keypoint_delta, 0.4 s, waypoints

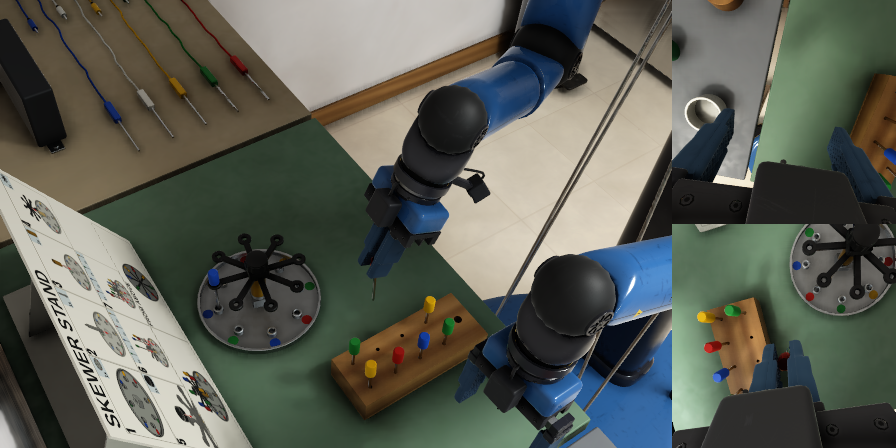R 74 804 614, -33 93 -19, -48 1 88, 12. L 207 823 404, -14 99 -10, -59 0 80, 94. Base. Camera 954, 2 77 64, 100 -3 0

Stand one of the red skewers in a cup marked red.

R367466583495501510506500488 L500500500 B500500500
